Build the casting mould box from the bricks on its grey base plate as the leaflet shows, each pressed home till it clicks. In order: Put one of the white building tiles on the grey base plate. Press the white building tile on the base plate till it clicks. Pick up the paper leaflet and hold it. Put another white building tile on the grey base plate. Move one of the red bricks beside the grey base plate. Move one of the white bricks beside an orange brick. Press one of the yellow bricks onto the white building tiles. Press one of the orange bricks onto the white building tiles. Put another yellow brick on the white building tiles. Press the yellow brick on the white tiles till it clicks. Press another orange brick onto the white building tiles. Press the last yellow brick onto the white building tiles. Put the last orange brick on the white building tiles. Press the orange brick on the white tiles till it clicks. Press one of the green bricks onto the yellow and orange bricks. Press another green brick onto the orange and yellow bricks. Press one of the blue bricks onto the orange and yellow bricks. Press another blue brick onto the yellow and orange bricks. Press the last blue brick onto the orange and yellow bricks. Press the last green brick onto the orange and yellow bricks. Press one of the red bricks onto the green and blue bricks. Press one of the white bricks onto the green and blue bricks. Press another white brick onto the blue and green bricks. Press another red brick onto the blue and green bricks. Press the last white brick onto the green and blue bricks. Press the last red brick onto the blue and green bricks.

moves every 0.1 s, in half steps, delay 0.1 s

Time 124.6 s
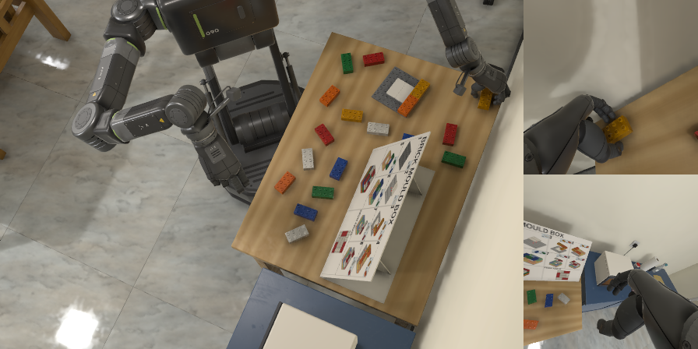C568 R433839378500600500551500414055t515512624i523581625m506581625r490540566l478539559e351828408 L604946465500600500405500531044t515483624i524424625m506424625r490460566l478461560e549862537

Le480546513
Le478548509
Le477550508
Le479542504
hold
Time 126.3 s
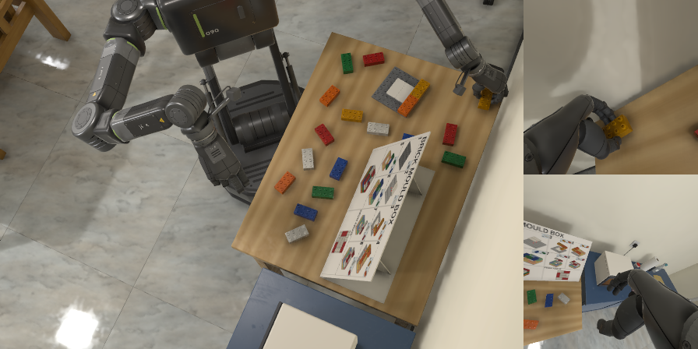C568 R433839378500600500551500414055t515512624i523581625m506581625r490540566l478539559e351828408 L604946466500600500405500531025t516472624i524432625m507432625r490460564l479461557e543874539

L494458501499502498500r500500497
L472446503499520498500t503467486r500500497l500500498
L441450504500544500500t504466486m499517493r500500497l500500498e505444554
L411464503501568502500e488466565
L393484506501582502500r500499497l500499498
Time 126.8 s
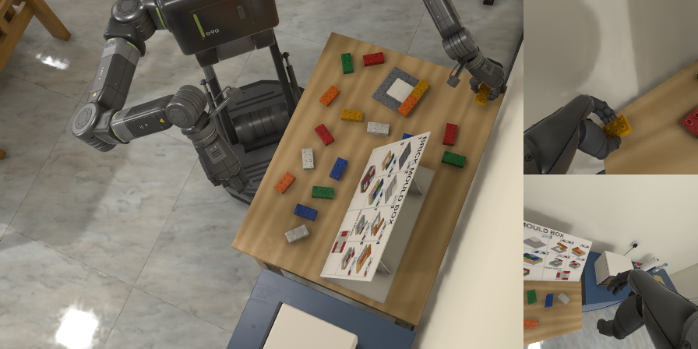C568 R433839378500600500551500414055t515512624i523581625m506581625r490540566l478539559e351828408 L597936466500600500413500550025t515473624i525433625m506432625r490460559l479460554e543865549

L387494507500588500500
L384496506500590500500
L386498505498592501500r499499499l500499499
L387498504499590503500e499472516
L387498504499590503500e486518516
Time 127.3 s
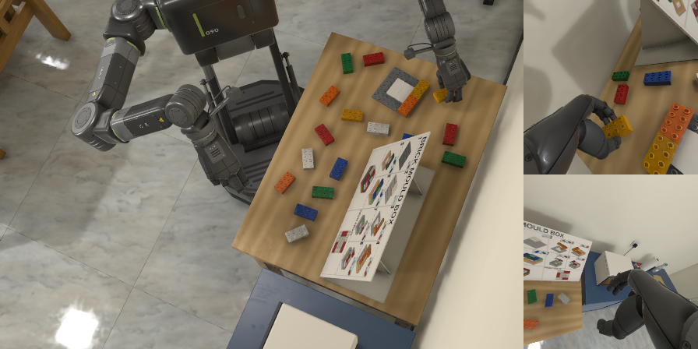C568 R433839378500600500551500414055t515512624i523581625m506581625r490540566l478539559e351828408 L568935467501600500473500596025t515473624i525433625m506432625r490458557l478459551e541856559

L383498504499592503500r500499499e473558514
L383498504498592501500e482550500
L386500503498590501500
L407508503501574502500
L438514503501548502500
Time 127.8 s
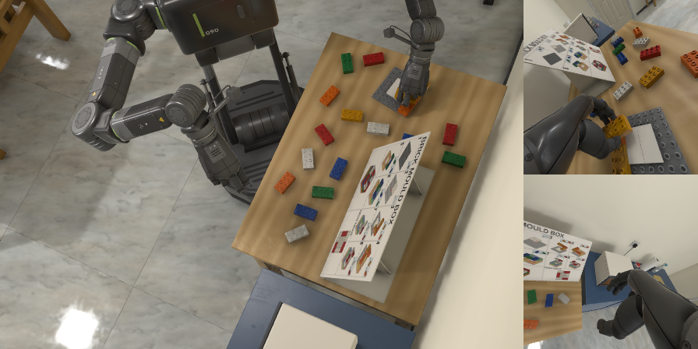C568 R433839378500600500551500414055t515512624i523581625m506581625r490540566l478539559e351828408 L540935468501600500549500587025t515473624i525433625m506432625r490457556l478459551e540863558

L469512500499524503500
L487504500
L496498502500502500500
L498498501
hold
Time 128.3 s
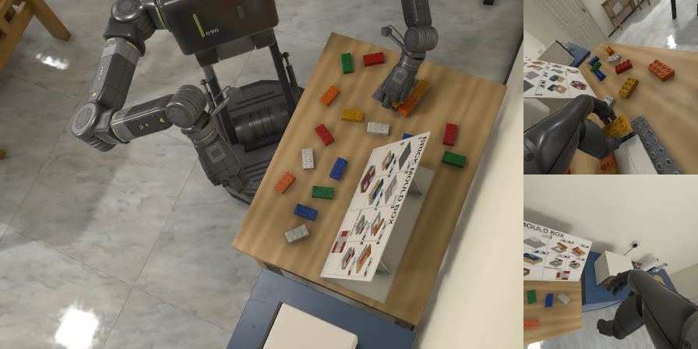C568 R433839378500600500551500414055t515512624i523581625m506581625r490540566l478539559e351828408 L534937468500600500562500578025t515473624i525433625m506432625r490457556l478459551e540863556

hold
hold
L499508498499498503500
L499518498498496505500
L500522500
L502520499
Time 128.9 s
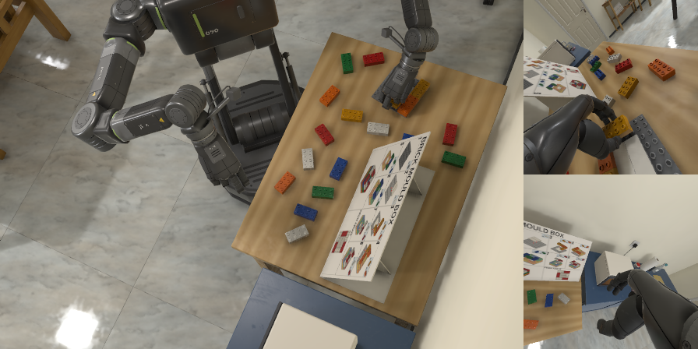C568 R433839378500600500551500414055t515512624i523581625m506581625r490540566l478539559e351828408 L534940468498600499561502579025t515473624i525433625m506432625r490457556l478459551e540865556

L502518499
L500512500
L498506501
hold
hold
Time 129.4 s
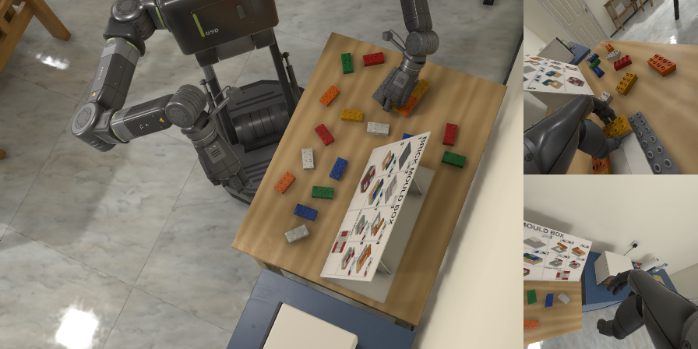C568 R433839378500600500551500414055t515512624i523581625m506581625r490540566l478539559e351828408 L535943467498600499561502579025t515473624i525433625m506432625r490457556l478459551e540867555

hold
L501500502
L502498504
L500500504t505466486i496520493l500499500
L500502504
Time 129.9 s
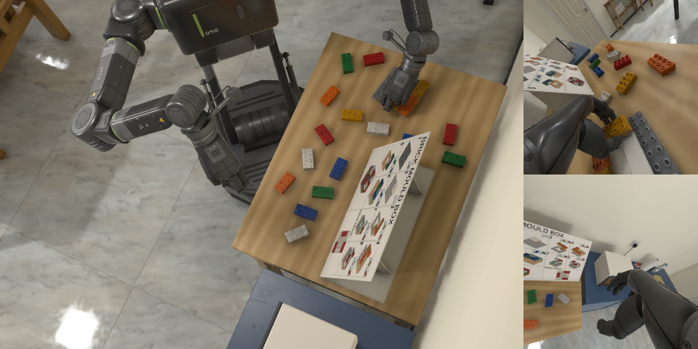C568 R433839378500600500551500414055t515512624i523581625m506581625r490540566l478539559e351828408 L535943468498600499561502579025t515473624i524433625m506432625r490457556l478458551e539867555

L498508501e503500496
L500516500
L500520500
L500524500
L498526501t504465486i498518494m500516494
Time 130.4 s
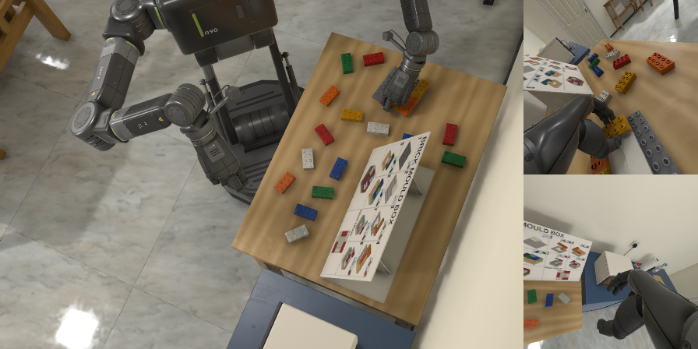C568 R432839378500600500551500414055t515512624i523581625m506581625r490540566l478539559e351828408 L535944468498600499561502579025t515474624i523434625m506433624r490457556l478458551e540867555

L499530503
L499532503
L500530504
L503502496500500500500
hold
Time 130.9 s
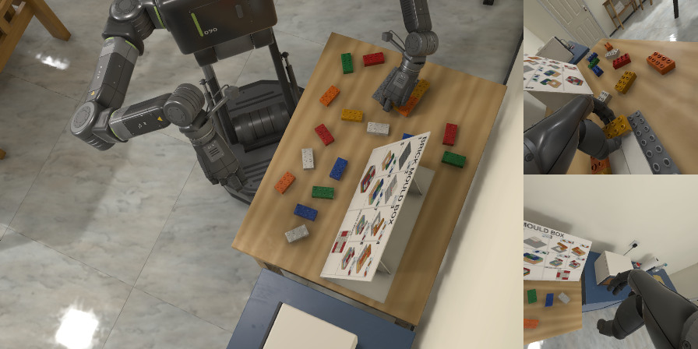C568 R432839378500600500551500414055t515512624i523581625m506581625r490540566l478539559e351829408 L535944468499600500561501579025t515474624i523434625m506433624r490457556l478458551e540867554

hold
hold
hold
L498502501
hold
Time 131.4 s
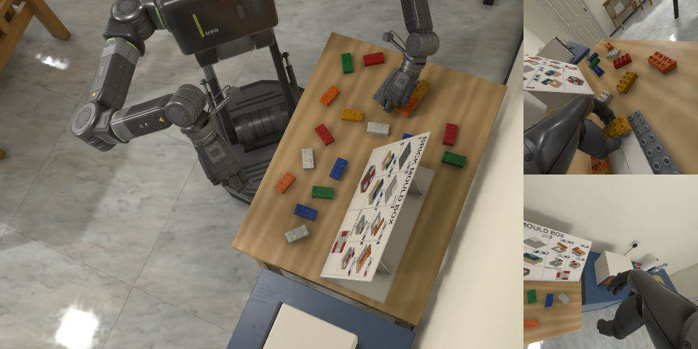C568 R433839378500600500551500414055t515512624i523581625m506581625r490540566l478539559e351828408 L535944467499600499561502579025t515474624i523433625m506433625r490457556l478458551e540867554

hold
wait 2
L498502501502502499500t502478493i499511497m500510496
L498502501504502498500t500496499i500502499m500502499
L498502501503502496500t500501500i500499500m500499500
Lt500501500i500499500m500499500
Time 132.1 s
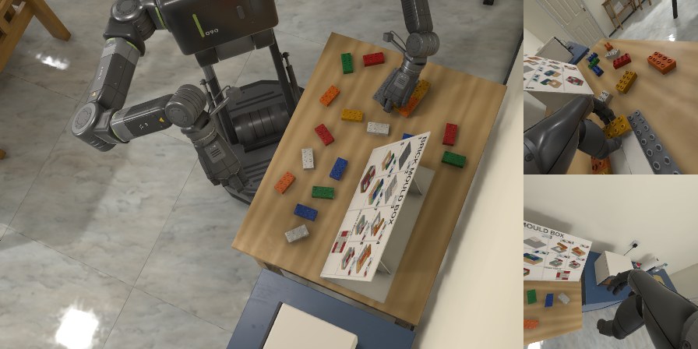C568 R433839378500600500551500414055t515512624i523581625m506581625r490540566l478539559e351828408 L536944467499600500562500578027t515475624i523432625m506432625r490457556l478458551e541866554

Lt500502500i500499500m500498500
L498498501t500502500i500498500m500498500
L498490501t500507500i500494500m500494500r500501502l500501502
L497480499t500507500i500493500r500501504l500501503
L497472499t500504500i500497500m500497500r500503505l501502505
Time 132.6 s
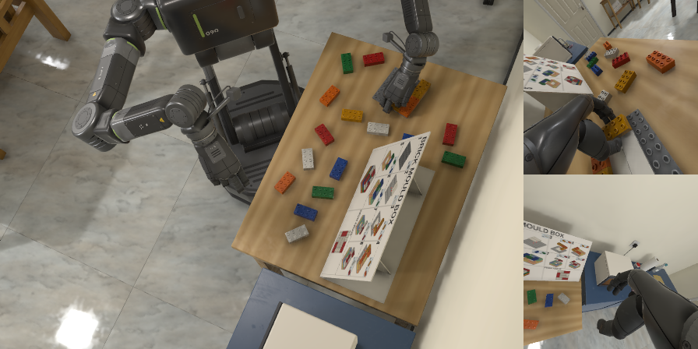C568 R433839378500600500551500414055t515512624i523581625m506581625r490540566l478539559e351828408 L536943467500600500562499578038t515480624i523427625m506427625r490458557l478458552e541865554

L497472499t499500500r500501506l501501503
L498482501t500499500i501502500l501502503
L498492501r500499503l501501503
Lr500500502
Lr500500502l500500502
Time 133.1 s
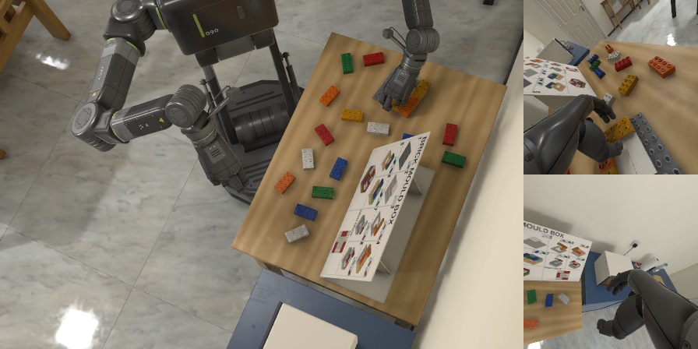C568 R433839378500600500551500414055t515512624i523581625m506581625r490540566l478539559e351829408 L535939467500600500562500578041t515481624i524426625m506425625r490460565l479461558e541864555

hold
Lt500496500i500505500m500504500
hold
Lt500496500i500505500m500504500
Lt500497500i500505500m500504500
Lt500497500i500505500m500504500
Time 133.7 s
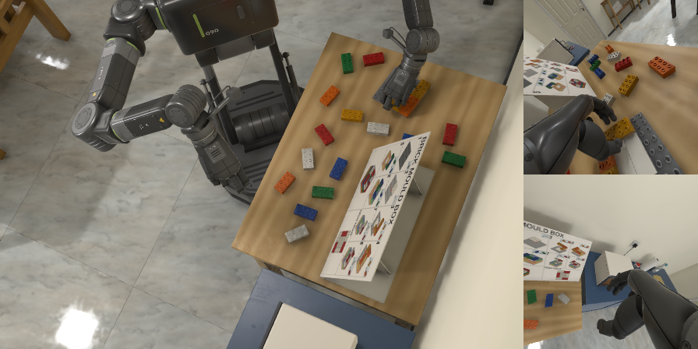C568 R433839378500600500551500414055t515512624i523581625m506581625r490540566l478539559e351829408 L535939467500600500562500578030t515477624i524433625m506430625r490459566l479461559e541864555

Lt500497500i500505500m500504500
L497496499t500497500i500505500m500504500
Lt500497500i500505500m500504500
L497496499500498500500t500496500i500505500m500504500
Li500505500m500504500
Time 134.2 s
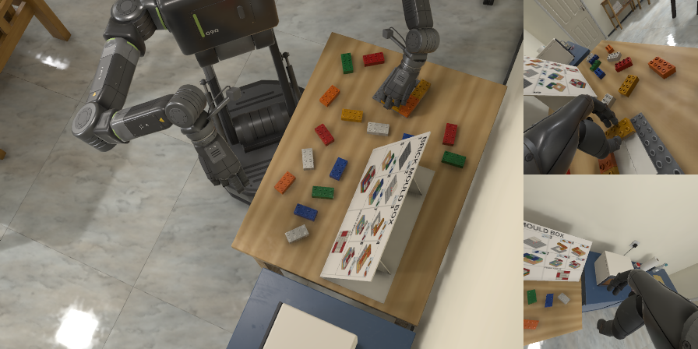C568 R433839378500600500551500414055t515512624i523581625m506581625r490540566l478539559e351829408 L535939467500600500562500578018t515472624i524441625m506437625r490459566l479461559e541864555

Lt500496500m500504500
Lt499496500m500504500
Lt499496500m500504500
Lt500496500m500504500
L498500501t500496500
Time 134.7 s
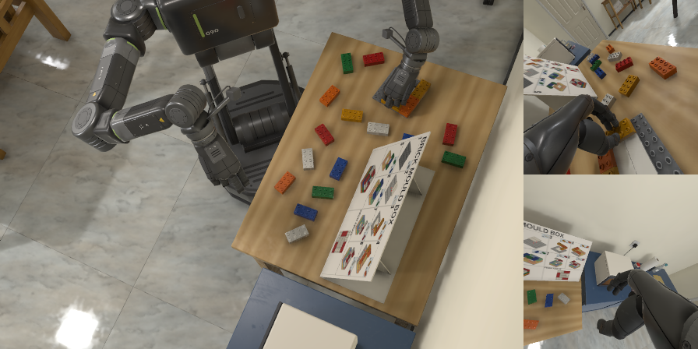C568 R433839378500600500551500414055t515512624i523581625m506581625r490540566l478539559e351829408 L535939467500600500562500579008t515466624i524444625m506443625r490459566l479461559e541864555

L498506501m500499500
L500512500t501494498i499504499m500502499r500500499
L500516500t500499500i499500500m500500501r500501500
L499524503t500496499i499501499m500502499
L502530504t501491497i499503499m500504498r500500498l500499498e499510494
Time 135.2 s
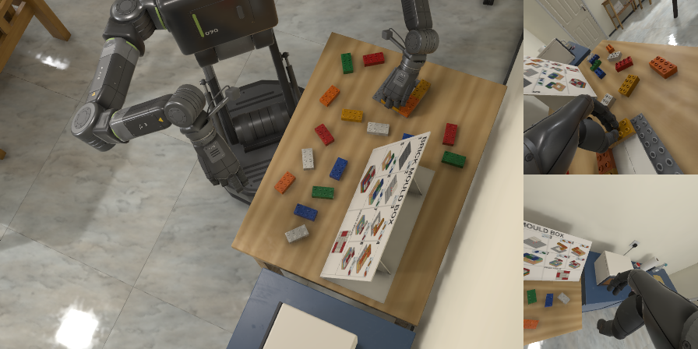C568 R432839378500600500551500414055t515512624i523581625m506581625r490540566l478539559e351828408 L535940467500600500562500579000t516461623i523447624m506445625r490460566l479461559e541865555

L502532504t501486495i499506498m499506497r500500497l501500497e499508494
L499534503t501485494i499506498m499506497r500500497l501499497e498510496
L501534506t501488495r500500497l501499498
Lt502488496i500501500m500502499r500500497l500500498
L504500498500500500500t503488496i500500501r500500497l500500498
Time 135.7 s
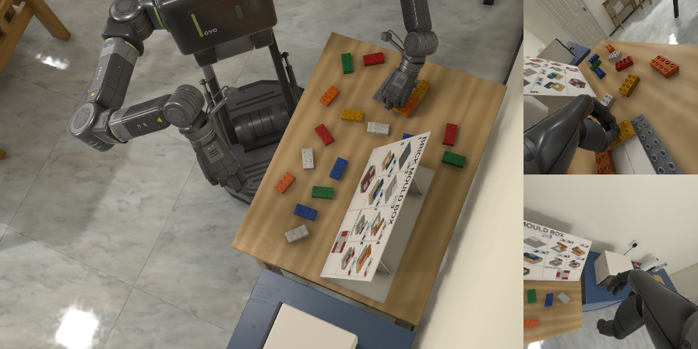C568 R432839378500600500551500414055t515512624i523581625m506581625r490540566l478539559e351829408 L534941466500600499562501579000t514458622i522452621m505450622r490460561l479460555e541865554

Lr500500497l500500498
Lm500502499r500499497l500499498
Lt502489496m500503499l500499498
Lr500499498l500499498
Li499504499r500499499
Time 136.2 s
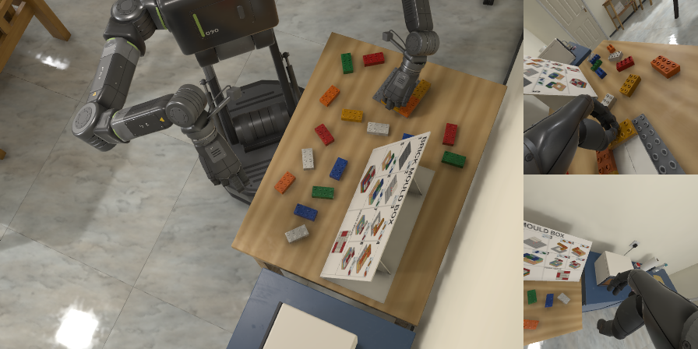C568 R433839378500600500551500414055t515512624i523581625m506581625r490540566l478539559e351828408 L535941466500600499562501579000t515456622i523449623m506449623r490459557l478459552e541865554

L499500503i499503499
Lt501489495r499499499
L497500504t499507502i501494502m501495503r500501509l501502508
R497500499 L499498507502500499500
L499498512i502494502
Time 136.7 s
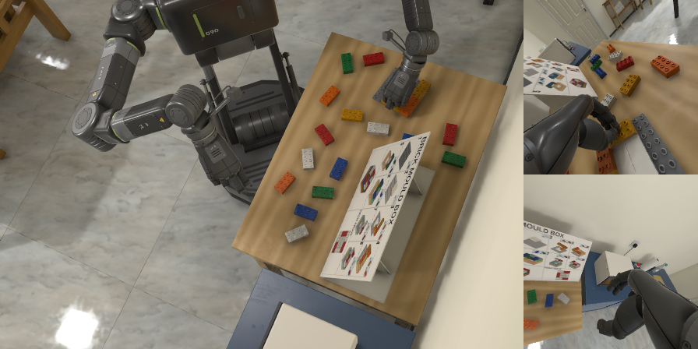C568 R433839378500600500551500414055t515512624i523581625m506581625r490540566l478539559e351828408 L535940466500600499562501579000t514460624i523446625m506446625r490460564l479461558e541864554

L498500510
Lt501501500m500498500
L497502504502500499500
Li500499500
Li499498500m500499500
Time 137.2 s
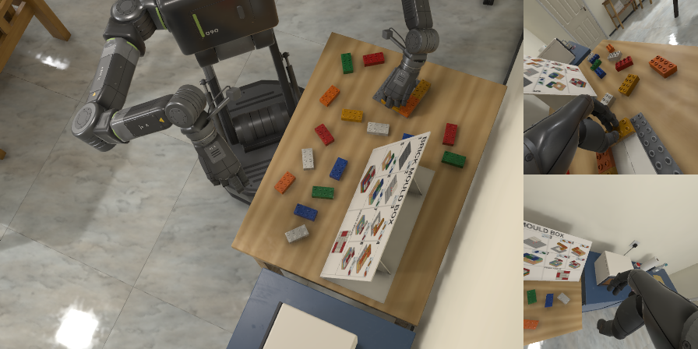C568 R433839378500600500551500414055t515512624i523581625m506581625r490540566l478539559e351829408 L535940467500600500561500579005t515463624i524443626m506443625r490460566l479461559e541864555

Lt500506500i500493500m500494500
L499498503i500492500
L498494501i500492500m500494500
L497488499i500497500
L499484489i500501500m500499500
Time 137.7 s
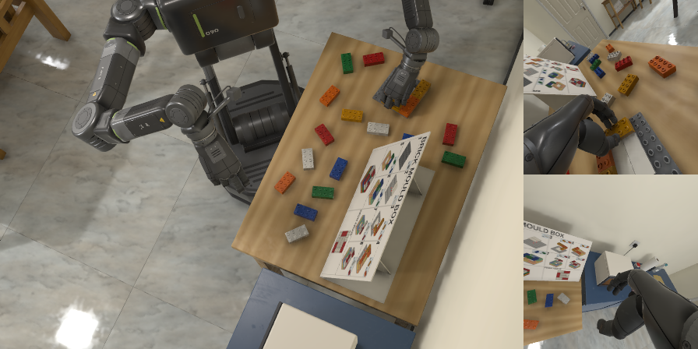C568 R433839378500600500551500414055t515512624i523581625m506581625r490540566l478539559e351829408 L535939467500600500561500579018t515469624i524435625m506437625r490460566l479461559e541864555

L501484475i500502500m500501500
L501486472i500502500
L501492484
hold
hold
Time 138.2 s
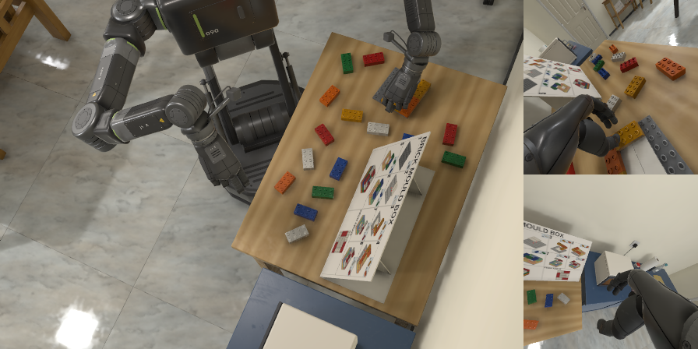C568 R433839378500600500551500414055t515512624i523581625m506581625r490540566l478539559e351829408 L536937463500600500562500579016t515469624i524438625m506437625r490460566l479461559e543862552

L496498502t500501500i500499500m500499500
L484498504t500507500i500493500m500493500
L471496508t500512500i500488500m500488500e499490507
L463496510t500516500i500484500m500484500e497492511
L461496511500502500500t500517500i500483500m500483500
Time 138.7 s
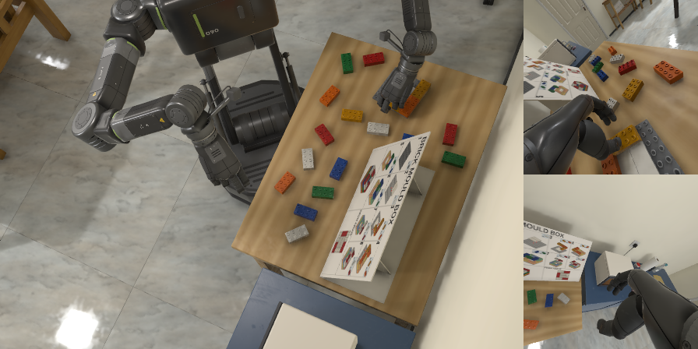C568 R433839378500600500551500414055t515512624i523581625m506581625r490540566l478539559e351828408 L531937465500600500562500579040t515480624i524425625m506425625r490460566l479461559e543861553

L454498515t500518500i500483500m500483500
L447498519500502500500t500518500i500483500m500483500
L442498519500502500500
L439496518500504500500
L439498518
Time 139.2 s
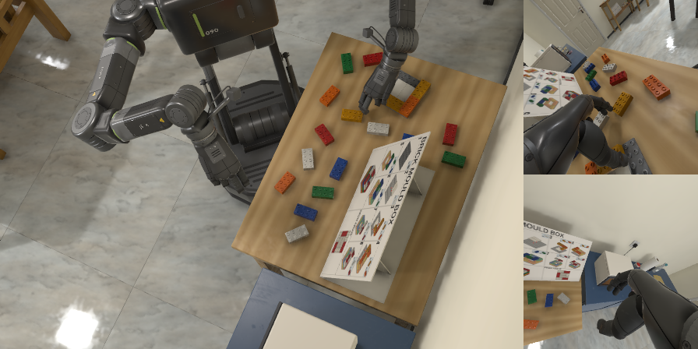C568 R433839378500600500551500414055t515512624i523581625m506581625r490540566l478539559e351828408 L518937469500600500563500577085t515504624i524403625m507403625r490460566l479461559e540862557

L439498518
L440498520501502502500
L439498518500504500500
L441498517
L439498518500502500500
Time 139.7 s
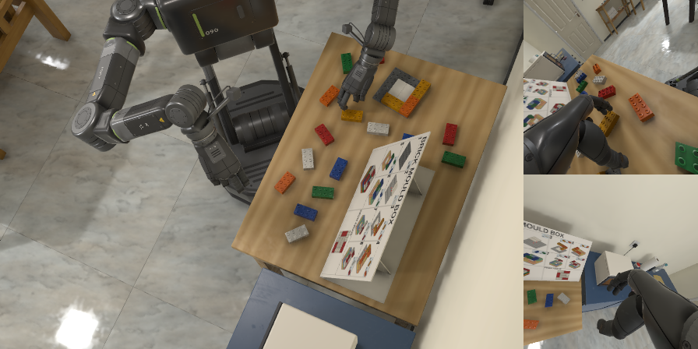C568 R433839378500600500551500414055t515512624i523581625m506581625r490540566l478539559e351828408 L503937473500600500565500576086t515504624i524403625m507403625r490460566l479461559e538863560

L439498518
L441500517500502500500
L455502512500502500500
L467504510
L474504507501502502500
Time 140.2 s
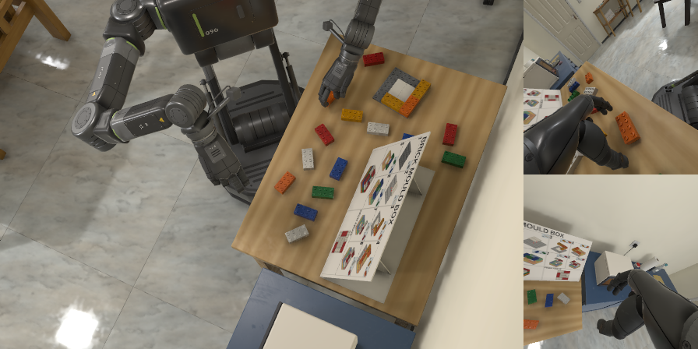C568 R433839378500600500551500414055t515512624i523581625m506581625r490540566l478539559e351828408 L491937477500600500566500575086t515504624i524403625m507403625r490460566l479461559e534868563

L476504506
hold
L494500501
hold
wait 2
L498520501499500498500t500494500i500506500m500506500
